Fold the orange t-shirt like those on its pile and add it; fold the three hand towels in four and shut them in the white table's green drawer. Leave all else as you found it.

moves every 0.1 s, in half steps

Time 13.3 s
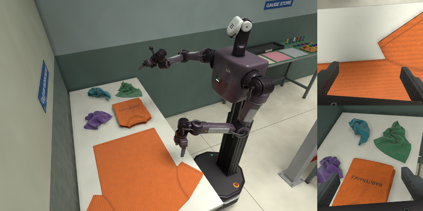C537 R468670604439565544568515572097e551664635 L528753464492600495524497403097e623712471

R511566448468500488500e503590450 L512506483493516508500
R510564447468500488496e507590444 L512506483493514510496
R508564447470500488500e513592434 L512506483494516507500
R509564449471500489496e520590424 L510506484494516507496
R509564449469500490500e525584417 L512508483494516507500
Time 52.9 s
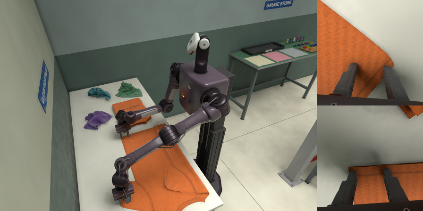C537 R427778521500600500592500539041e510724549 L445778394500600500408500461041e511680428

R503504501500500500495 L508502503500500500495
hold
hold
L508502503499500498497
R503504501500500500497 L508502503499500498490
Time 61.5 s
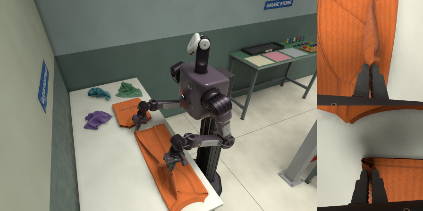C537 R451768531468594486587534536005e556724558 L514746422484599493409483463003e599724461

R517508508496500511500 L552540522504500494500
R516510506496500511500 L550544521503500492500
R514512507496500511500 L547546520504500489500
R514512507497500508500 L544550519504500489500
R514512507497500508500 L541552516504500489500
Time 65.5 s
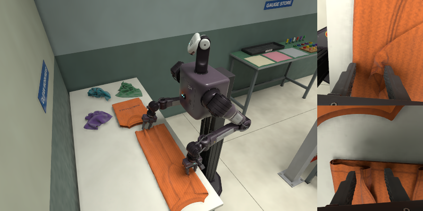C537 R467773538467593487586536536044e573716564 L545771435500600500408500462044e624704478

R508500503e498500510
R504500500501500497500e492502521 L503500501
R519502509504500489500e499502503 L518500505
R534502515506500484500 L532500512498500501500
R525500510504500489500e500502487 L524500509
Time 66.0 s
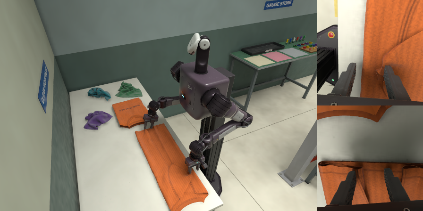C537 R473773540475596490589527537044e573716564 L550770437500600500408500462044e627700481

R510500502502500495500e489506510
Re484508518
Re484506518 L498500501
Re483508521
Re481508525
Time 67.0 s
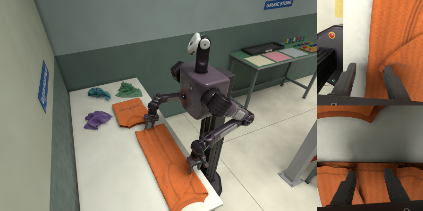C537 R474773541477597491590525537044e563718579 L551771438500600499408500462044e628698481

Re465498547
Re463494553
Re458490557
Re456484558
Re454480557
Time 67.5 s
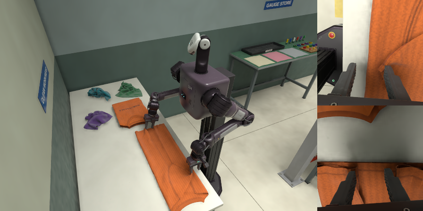C537 R474773541477597491590525537044e552715594 L551771438500600499408500462044e628698481

Re448474560
Re446470559
Re444466555
R507498501501500497503e442472541 L502498499500500500503
R521494503505498487503e430490515 L506496499
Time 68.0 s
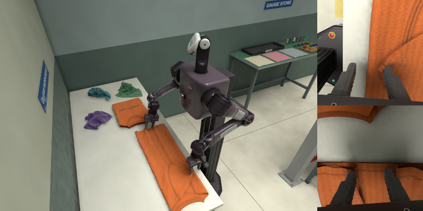C537 R474773541478597491590524537044e536707608 L551770438500600499408500462044e628698481

R531486505508498479503e392478515 L507492497
R524472509509500481503e357438534 L500482491
R517462512508500483500e358410536 L491474486
R514456511507500486500e384408521 L485470483e485522492
R513454505504500489500e409416509 L484468479e481526489
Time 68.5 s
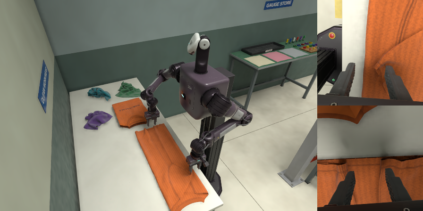C537 R480766543493600497592507539047e504690615 L550765435500600499408500462047e626700482

R510454502504500489500e428424501 L483468477e478530486
R508456503505500491500e443434496 L482470480e477530484
R507464501503500492500e461450496 L483478483e482524484
R504476500e477466498 L490486489e486518489
Re488484499 L497492495e493510494
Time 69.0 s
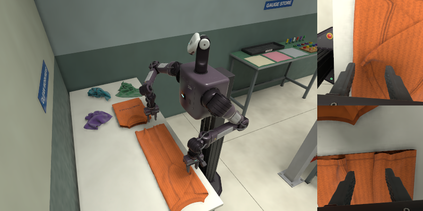C537 R481756544500600500592500538047e490675614 L545758431500600499408500462047e621707479

Le496504497
L502500499
R502498499
hold
hold
R501498497 L503502496
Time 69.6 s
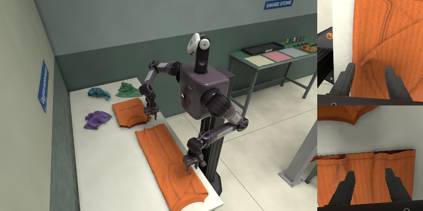C537 R481756544500600500592500538047e490674615 L545758430500600499408500462047e621707479

hold
hold
R500494518503500501500e502476510
R497488541505500502500e511452524
R496482566506500504500
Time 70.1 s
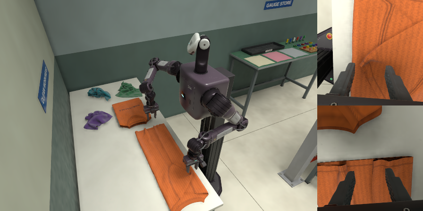C537 R480754550499600502592500538047e491669617 L545758430500600499408500462047e621707479

R496478586508500503500
R497474592508500503500
R499476593508500503500
R501478592508500503500
R502478594509500505500
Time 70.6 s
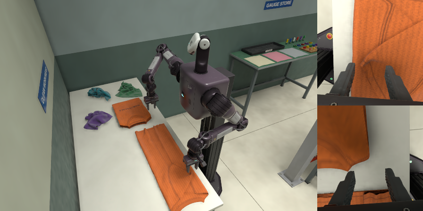C537 R479748576496599510592500538047e506645626 L545758430500600499408500462047e621707479

R504476593509500505500
R508478593508500503500
R508478593506500504500
R508478593506500504500
R510478592509500505500e559448485
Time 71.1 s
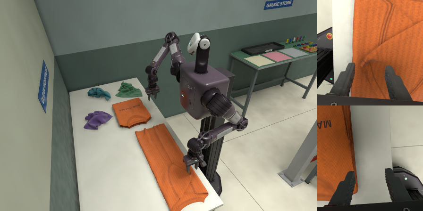C537 R480743599493598516592500539047e524622624 L545758430500600499408500462047e620707479

R511480594509498505500e553458482
R513480593509496505500e548460480
R515480593509494505500e545466479
R516482592509494505500
R521482592509494505500
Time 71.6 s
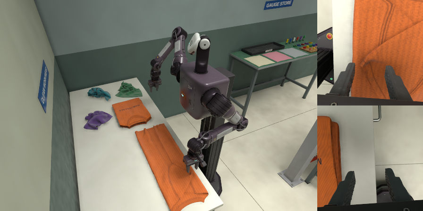C537 R484738625488596524591500542047e537612619 L545758430500600499408500462047e620707479

R523482591509494505500e523470478
R522482589509494505500e515474480
R525482590511494504500e517484485
R526482589509496505500
R529482590509496505500
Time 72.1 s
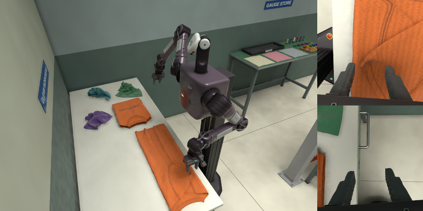C537 R491733653482593532588500547047e543607615 L545758430500600499408500462047e620707479

R531484589509494505500
R530484588509494505500
R530484588509494505500
R532484587509494505500
R530484583509496505500e487504506
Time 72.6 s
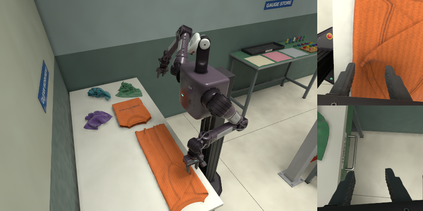C537 R499729678477590538585500552047e546608615 L545758430500600499408500462047e620707479

R525488568506496504500e472500506
R519490546504498503500e481504507
R510494522
hold
R501498497
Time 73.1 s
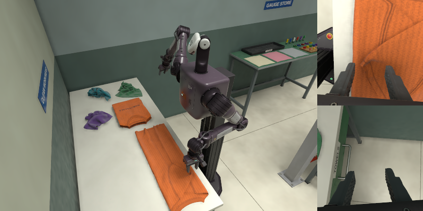C537 R503728687475588539584500554047e543608616 L545758430500600499408500462047e620707479

R501498497502500499500
hold
hold
hold
B500499505
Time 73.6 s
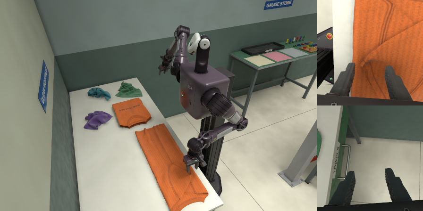C537 R502728687475588540584500554047e542608616 L545758430500600499408500462047e620707479

B499498514
B498497525
B497496534
B496495543
B495494551
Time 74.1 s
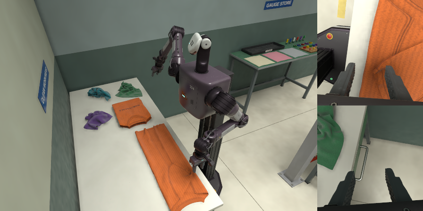C537 R482728680470588536577500564047e532608614 L556758430500600499413500451047e624707487

B495493559
B495491565
R499498498 B494491570
B494491575
B494490578
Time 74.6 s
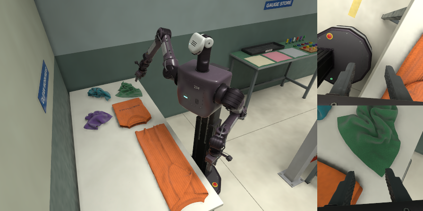C537 R445728660463588528560500580047e508608607 L576758434500600499427500432047e629707507

B493490579
B493490579
B494490578
B494490576
B494491572
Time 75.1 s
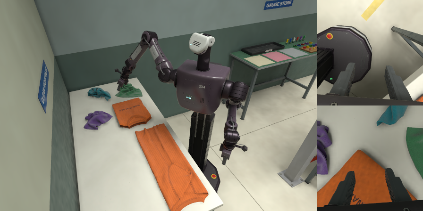C537 R405728618456588515531500595047e483608590 L601758447500600499453500412047e628707531

B495492567
B495492561
B495493554
B496494546
B497495538
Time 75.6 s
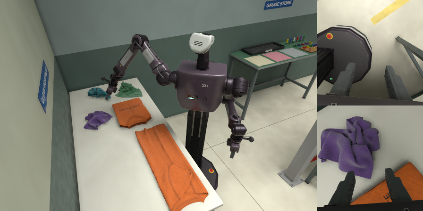C537 R387728586453588505510500599047e468608574 L614758459500600499473500404047e623707548

L502500499 B498497528
B498498518
B499499508
hold
hold
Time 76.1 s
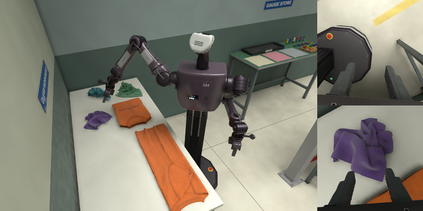C537 R384728578453588503506500600047e465608569 L617758462501600500477500403047e621707552

hold
hold
R512500479 L499500489
R524502458499498498500 L497498479501496502500
R536504435498496496500 L495498467499494503500
R545506417498496496500 L495500456499494503500
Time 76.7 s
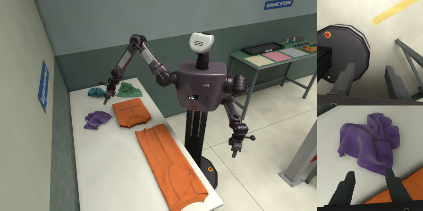C537 R388729570454589502504500600047e466606567 L616758458500600499479499402047e621711548

R550508408498496496500 L493500452499494503500
R551508410500496496500 L491498453500494504500
R551510410498496496500 L490498456500494504500
R549510411498494496500 L489500457499494503500
R551510412497494495500 L490500456499494503500
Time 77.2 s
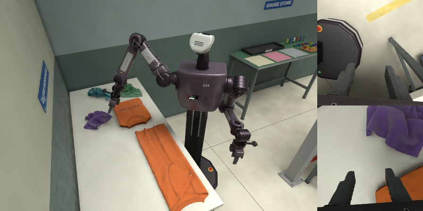C537 R401731545457590499500501600047e465603563 L613758446497600499485498401047e619720535

R551510412497496495500 L490498456499492503500
R553510411498496496500e480514494 L489498457499492503500
R554510413498496496500 L488498459499494503500
R552510414497494495500 L487498462500494504500
R552512414 L487498462498492505500
